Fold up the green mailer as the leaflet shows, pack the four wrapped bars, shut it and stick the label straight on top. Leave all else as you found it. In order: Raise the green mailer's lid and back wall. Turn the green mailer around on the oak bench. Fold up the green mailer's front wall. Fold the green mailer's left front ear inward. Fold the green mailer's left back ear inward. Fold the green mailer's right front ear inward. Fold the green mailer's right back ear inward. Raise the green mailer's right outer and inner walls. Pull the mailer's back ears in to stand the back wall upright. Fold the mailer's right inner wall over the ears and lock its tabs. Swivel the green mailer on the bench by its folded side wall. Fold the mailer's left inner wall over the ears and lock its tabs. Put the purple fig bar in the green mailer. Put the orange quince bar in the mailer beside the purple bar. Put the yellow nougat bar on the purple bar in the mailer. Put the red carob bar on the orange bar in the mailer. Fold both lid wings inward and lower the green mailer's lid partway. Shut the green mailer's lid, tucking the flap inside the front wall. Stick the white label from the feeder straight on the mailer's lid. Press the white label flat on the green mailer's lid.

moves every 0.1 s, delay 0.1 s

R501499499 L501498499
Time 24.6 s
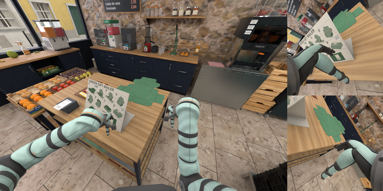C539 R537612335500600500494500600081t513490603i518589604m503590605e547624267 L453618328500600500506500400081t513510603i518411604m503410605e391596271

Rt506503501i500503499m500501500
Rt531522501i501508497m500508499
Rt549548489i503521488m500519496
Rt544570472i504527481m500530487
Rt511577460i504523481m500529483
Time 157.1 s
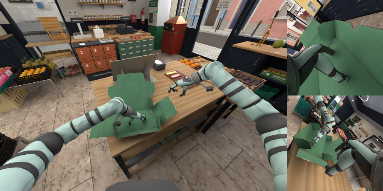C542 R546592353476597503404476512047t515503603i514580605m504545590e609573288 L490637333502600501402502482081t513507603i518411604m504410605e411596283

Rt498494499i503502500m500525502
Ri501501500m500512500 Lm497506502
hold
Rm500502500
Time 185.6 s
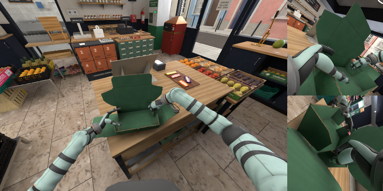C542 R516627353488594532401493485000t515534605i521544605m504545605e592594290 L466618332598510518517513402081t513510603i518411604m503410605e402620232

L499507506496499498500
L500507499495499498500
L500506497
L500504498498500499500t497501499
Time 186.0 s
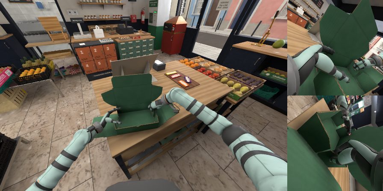C542 R516627353488594533401493485000t515534605i521544605m504546605e591594290 L465620335598509519518507402081t515509604i518411604m507410605e402620235

Lt496502499m497501500
hold
Lt496503499m496501500
Lt495502499m495501500
Lm494501500
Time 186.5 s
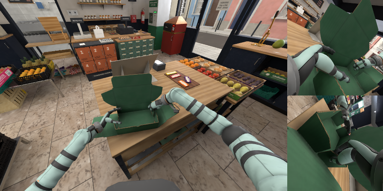C542 R516627353488594533401493485000t515534605i521544605m504546605e591594290 L465621335598509518518507402081t515510603i518411604m508410605e402620235

Lt494501499
L500504499500500499500m493501501
L500504500501500500500m493502501
L500505501502500500500m492502501
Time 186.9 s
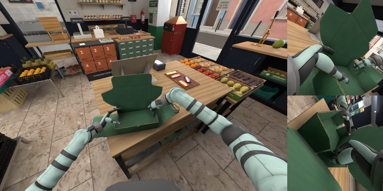C542 R516627353488594533401493485000t515534605i521544605m504546605e591594291 L465621335598509518518508402081t512511603i518411604m507410605e402620235

L500505501t496501499
L500504500500500499500m492501500
Lm491500499
Lt498501499m491500499
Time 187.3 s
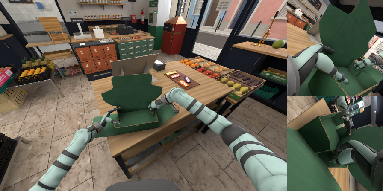C542 R516627353488594533401493485000t515534605i521544605m504546605e591594291 L465621336598510518517511402081t511511603i518411604m506412606e405622236

Lt499501499m491500499
Lm491499499
Lt500499500m490499500
Lt501499500m490499500
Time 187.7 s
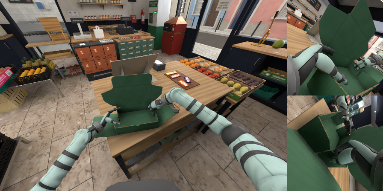C542 R516627353488594533401493485000t515534605i521544605m504546605e591594291 L465621336598510519517512402081t510512602i518411604m505412605e405622236

Lt503498500
L499505500497500498500t500498500
Lt503498500m490500499
hold
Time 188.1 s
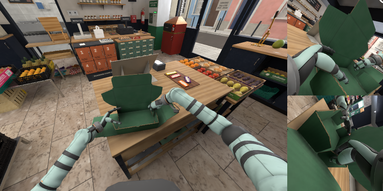C542 R516627353488594533401493485000t515534605i521544605m504546605e591594291 L465621336598510519518513402081t512510602i518411604m504410605e406622235

Lt498498500
L501505501497498499500t497499500
L502505502497495499500
L502505502497493498500t501500500
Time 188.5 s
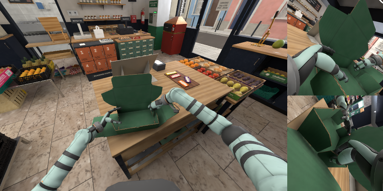C542 R516627353488594533401493485000t515534605i521544605m504546605e591594291 L465621336597510520519513403081t512508602i518411604m504411605e406622235

L502505501497493498500t498500500m490499499
L502506502497493498500t498499500e498499498
L502505502497493498500t500499500e499500498
Le501501498
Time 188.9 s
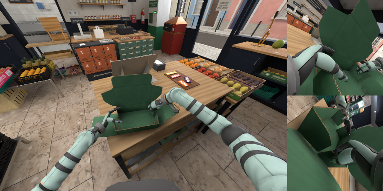C542 R516628353488594533401493485000t514534605i521544605m504546605e591594291 L466621337595510530528513405081t513507603i518411604m504412605e404622235

L500505500498498497500t498500500m490497499
hold
hold
Lt500501499
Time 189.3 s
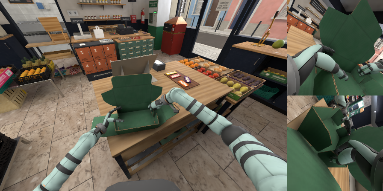C542 R516628353488594533401493485000t514534605i521544605m504546605e591594291 L466621338594510534532513406081t514505603i518411604m504411606e405622234

Lt497500499
L499505500497500498500t498501499m489497498
hold
Lt497501500
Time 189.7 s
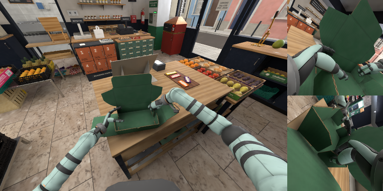C542 R516628353488594533401493485000t514534604i521544605m504546605e591594291 L466621338594510533532513406081t514504603i518411604m504411606e404622235

Lt497501500
Lt495501500
Lt497501499
hold
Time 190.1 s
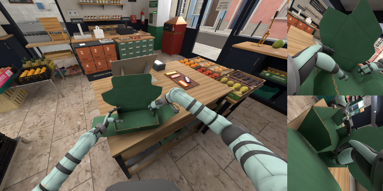C542 R516628353488594533401493485000t514534604i521544605m504546605e591594291 L466621338594510533532513406081t514505603i518411604m504411605e404622235

Lt497501499
hold
Lt498501500
Lt496501500m489496498
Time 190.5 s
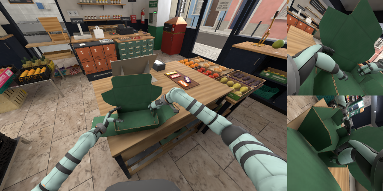C542 R516628353488594533401493485000t514534604i521544605m504546605e591594291 L466621338594510533532513406081t514505603i518411604m504411605e404621235

Lt497501500
Lt500501500
hold
Lt498501499
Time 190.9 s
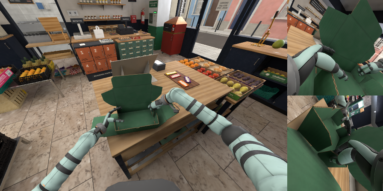C542 R516627353488594533401493485000t514534604i521544605m504546605e591594291 L466621338594510533532513406081t514505603i518411604m504410605e404621235

hold
Lt499501499
hold
Lt496501500
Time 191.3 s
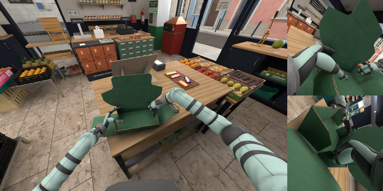C542 R516627353488594533401493485000t514534604i521544605m504546605e591594291 L466621338594510533532513406081t514504603i518411604m503410605e404622235

hold
Lt497501500m489498498
hold
Rm500495498 Lt497501499
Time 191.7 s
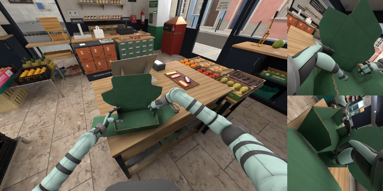C542 R516627353488594533401493485000t514534604i521544605m504546605e591594291 L466621338594510533532513406081t514505603i518411604m503410605e404622235

hold
Lt500501499
Lt496501500m489497499
Lt497501500
